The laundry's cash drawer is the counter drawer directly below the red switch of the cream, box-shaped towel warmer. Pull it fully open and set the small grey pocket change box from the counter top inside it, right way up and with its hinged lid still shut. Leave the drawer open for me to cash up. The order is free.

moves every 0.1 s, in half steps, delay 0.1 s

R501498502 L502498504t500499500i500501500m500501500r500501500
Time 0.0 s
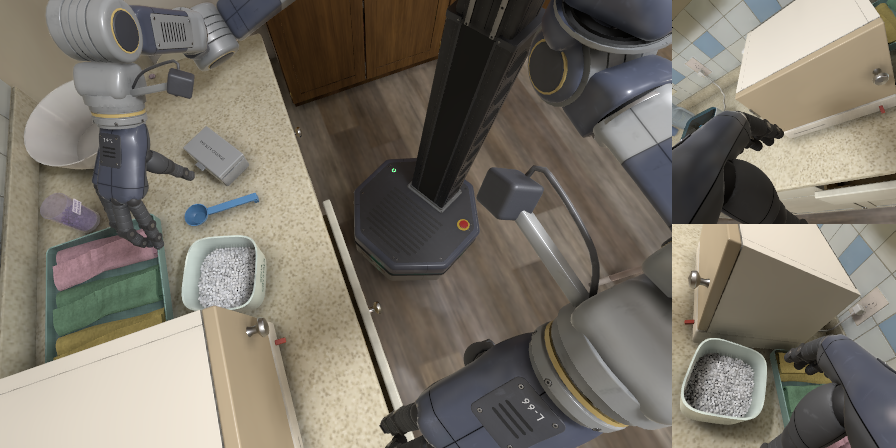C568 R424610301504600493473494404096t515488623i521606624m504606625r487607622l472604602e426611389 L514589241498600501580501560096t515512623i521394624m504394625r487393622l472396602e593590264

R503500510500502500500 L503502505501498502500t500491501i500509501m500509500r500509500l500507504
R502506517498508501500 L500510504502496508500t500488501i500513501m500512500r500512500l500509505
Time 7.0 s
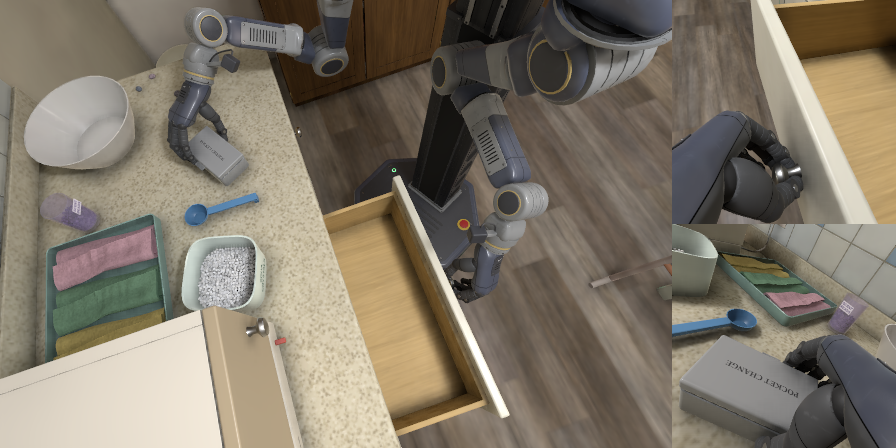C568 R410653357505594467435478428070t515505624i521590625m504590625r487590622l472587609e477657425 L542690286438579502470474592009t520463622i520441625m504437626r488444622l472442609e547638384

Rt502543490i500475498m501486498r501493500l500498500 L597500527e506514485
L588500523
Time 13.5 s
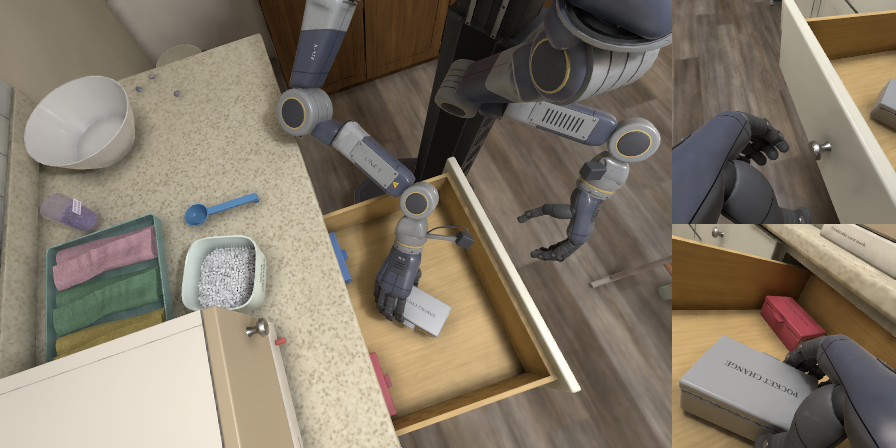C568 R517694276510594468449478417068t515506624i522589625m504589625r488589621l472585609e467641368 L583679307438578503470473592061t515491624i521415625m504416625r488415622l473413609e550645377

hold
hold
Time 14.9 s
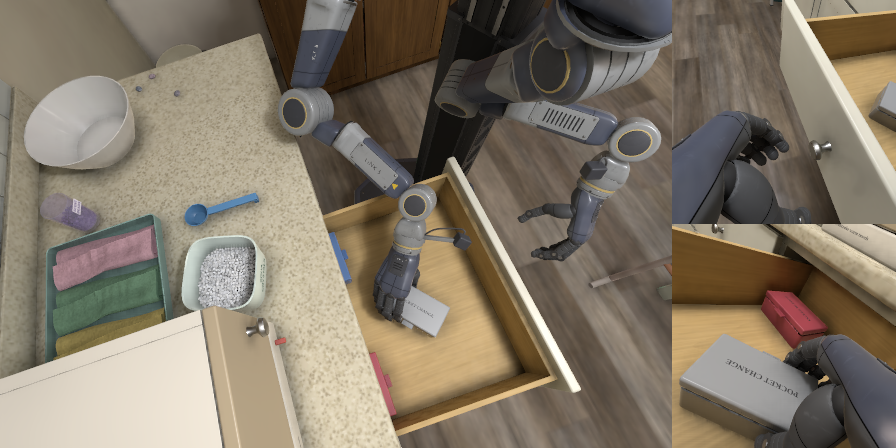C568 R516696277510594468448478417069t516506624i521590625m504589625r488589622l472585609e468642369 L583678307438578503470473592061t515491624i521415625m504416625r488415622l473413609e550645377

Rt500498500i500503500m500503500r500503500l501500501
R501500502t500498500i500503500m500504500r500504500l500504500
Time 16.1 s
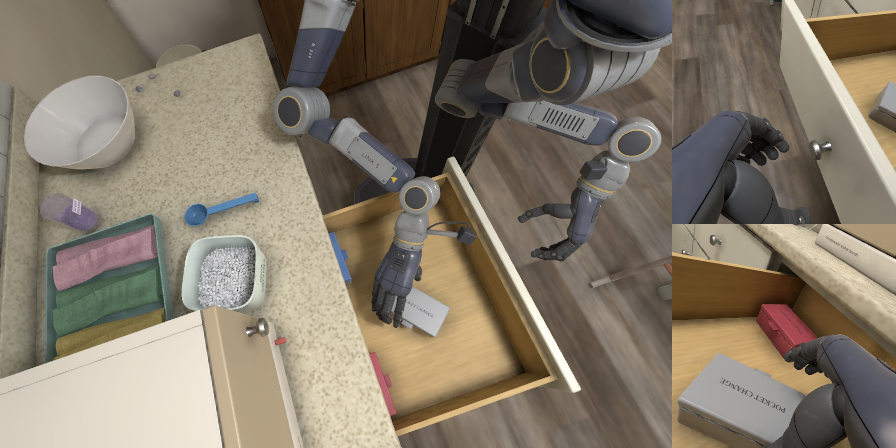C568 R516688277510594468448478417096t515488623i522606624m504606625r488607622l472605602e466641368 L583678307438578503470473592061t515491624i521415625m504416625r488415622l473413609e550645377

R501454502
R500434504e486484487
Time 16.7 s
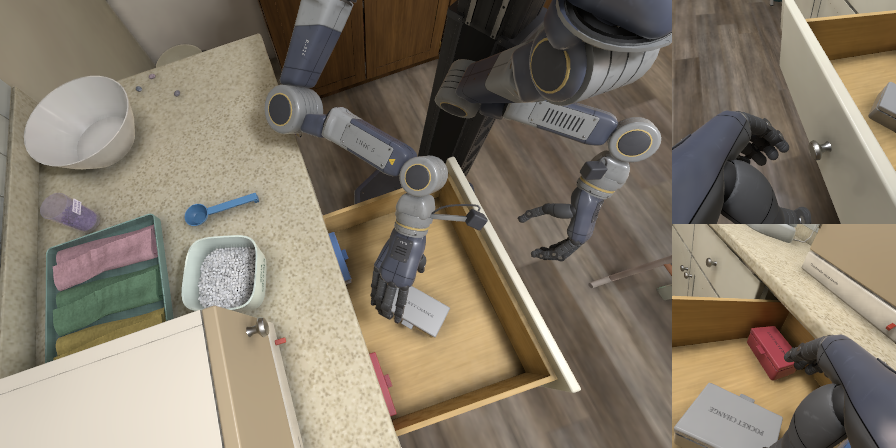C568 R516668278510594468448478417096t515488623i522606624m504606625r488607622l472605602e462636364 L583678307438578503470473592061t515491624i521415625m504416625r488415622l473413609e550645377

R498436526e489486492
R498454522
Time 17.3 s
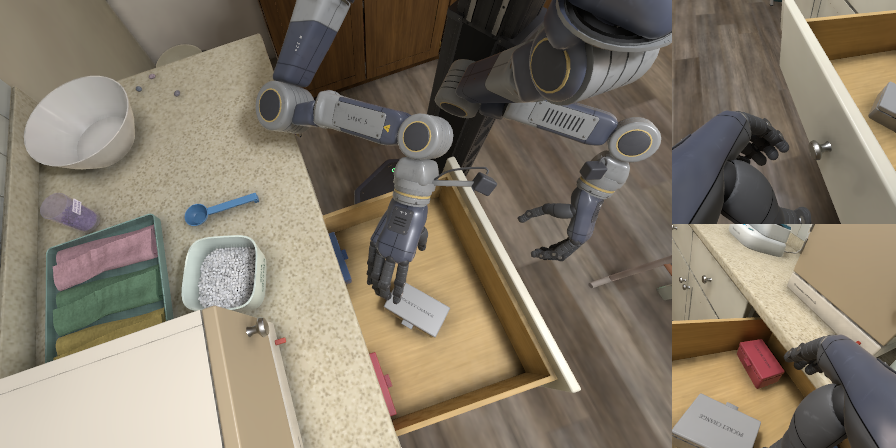C568 R515652284510594468448478417096t515488623i522606624m504606625r488607622l472605602e459633363 L583678307438578503470473592061t515491624i521415625m504416625r488415622l473413609e550645377

hold
hold
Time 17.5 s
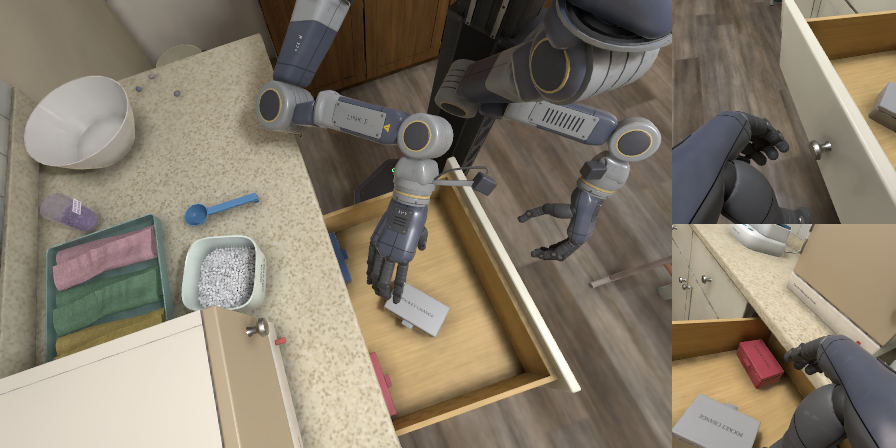C568 R515652284510594468448478417096t515488623i522606624m504606625r488607622l472605602e460633363 L583678307438578503470473592061t515491624i521415625m504416625r488415622l473413609e550645377

hold
hold
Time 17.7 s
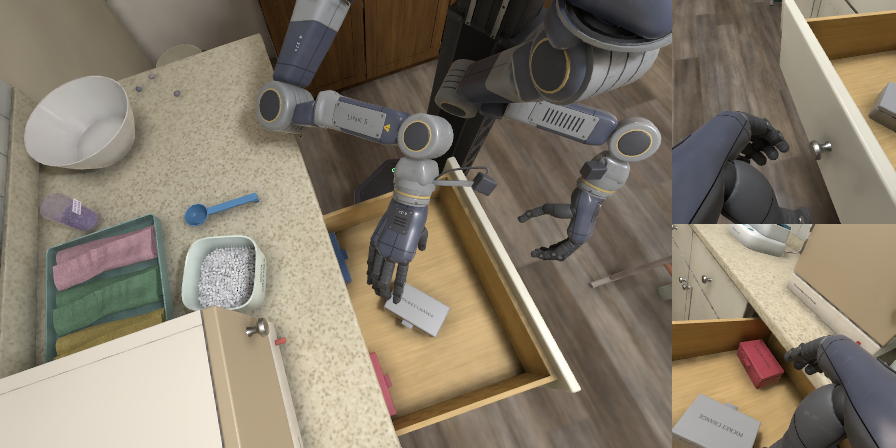C568 R515652284510594468449478417096t515488623i522606624m504606625r488607622l472605602e460633363 L583678307438578503470473592061t515491624i521415625m504416625r488415622l473413609e550645377

hold
hold
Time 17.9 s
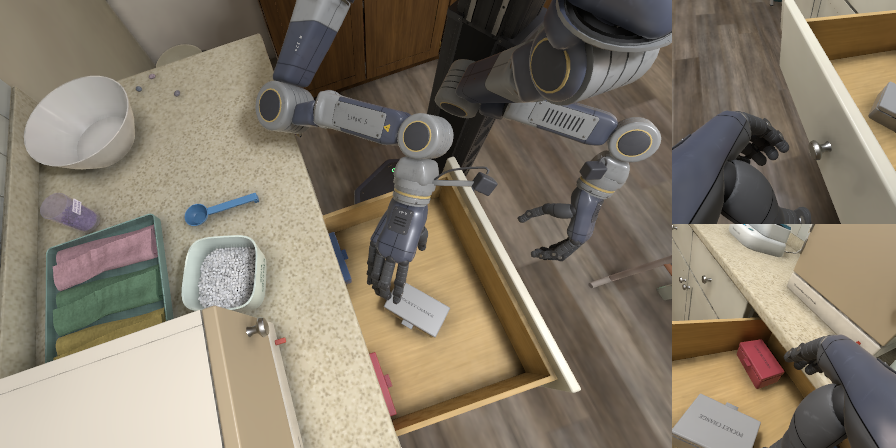C568 R515652284510594468449478417096t515488623i522606624m504606625r488607622l472605602e460633363 L583678307438578503470473592061t515491624i521415625m504416625r488415622l473413609e550645377

hold
hold
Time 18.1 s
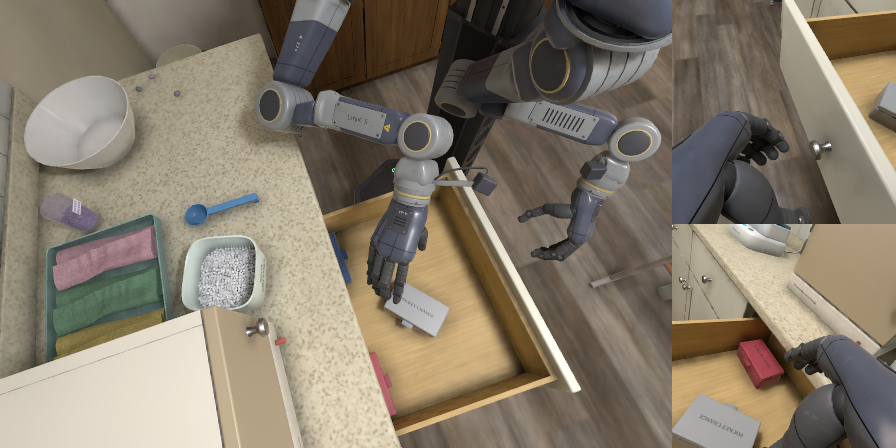C568 R515652284510594468449478417096t515488623i522606624m504606625r488607622l472605602e460633363 L583678307438578503470473592061t515491624i521415625m504416625r488415622l473413609e550645377

done
